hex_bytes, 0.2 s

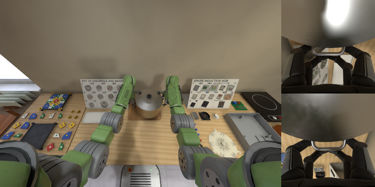R 228 706 496, 1 100 -1, 1 1 100, 54, tips 18 -38 146, 18 32 145, -18 5 140, -18 -6 140. L -84 706 499, -1 100 0, -1 0 -100, 52, tips 18 38 146, 18 -30 145, -18 -5 140, -18 6 140. Base. Head 0 49. Camera 826, 0 76 65, 100 0 0

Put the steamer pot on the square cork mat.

802801859800800800B0D8008008008008008008008008008008008007FF800856800800800B52800800800800800800800800800800800800800800800800800
